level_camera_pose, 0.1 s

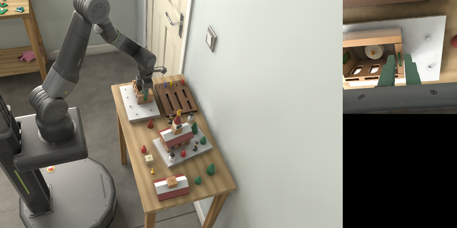R -44 1177 1101, 0 100 0, 30 0 -96, 14. Base. Camera 1273, 6 77 64, 100 -7 0
R489794525500600500530500404014 B500500500

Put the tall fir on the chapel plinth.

R489791525
